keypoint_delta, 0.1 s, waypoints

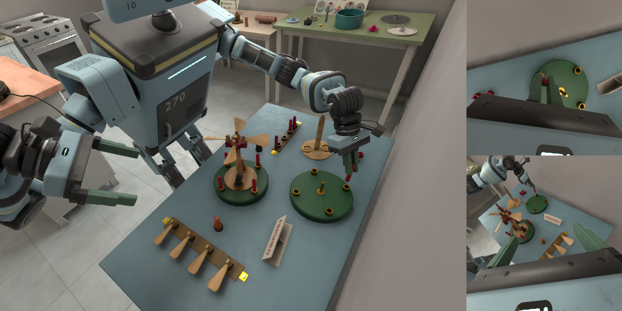R -226 320 298, 78 59 20, 23 1 -97, 110. L 300 573 489, 17 91 -37, -90 -1 -44, 11. Base. Camera 700, -7 70 71, 99 10 0

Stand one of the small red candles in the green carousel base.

R500500500 L503515497511500503492499494 B499500500
